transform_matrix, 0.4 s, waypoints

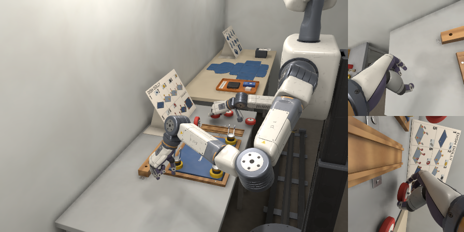R 494 -383 45, 39 -65 -65, 86 52 0, 37, tips 16 11 124, 15 81 126, 6 44 64, -10 41 57, -21 41 52. L 491 380 146, -22 -12 -97, -86 -46 25, 30, tips 15 -16 124, 15 -78 125, 6 -44 74, -10 -40 66, -21 -39 59. Base. Camera 88 1218 847, 35 -83 -44, -93 -37 -4
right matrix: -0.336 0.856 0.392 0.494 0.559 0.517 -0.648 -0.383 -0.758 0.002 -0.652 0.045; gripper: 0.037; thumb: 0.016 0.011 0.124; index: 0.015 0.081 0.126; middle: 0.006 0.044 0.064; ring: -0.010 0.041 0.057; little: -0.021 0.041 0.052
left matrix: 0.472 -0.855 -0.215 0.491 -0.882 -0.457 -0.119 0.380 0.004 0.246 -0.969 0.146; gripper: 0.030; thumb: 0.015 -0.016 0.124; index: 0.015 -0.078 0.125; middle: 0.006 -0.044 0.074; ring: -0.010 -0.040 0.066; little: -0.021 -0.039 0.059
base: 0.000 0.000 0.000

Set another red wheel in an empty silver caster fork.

right matrix: -0.688 0.662 0.297 0.452 0.602 0.749 -0.275 -0.318 -0.405 -0.011 -0.914 0.118; gripper: 0.022; thumb: 0.016 0.030 0.122; index: 0.017 0.061 0.123; middle: 0.006 0.045 0.063; ring: -0.011 0.043 0.056
left matrix: 0.472 -0.855 -0.215 0.490 -0.882 -0.457 -0.119 0.380 0.004 0.246 -0.969 0.146; index: 0.015 -0.077 0.125; ring: -0.010 -0.041 0.066
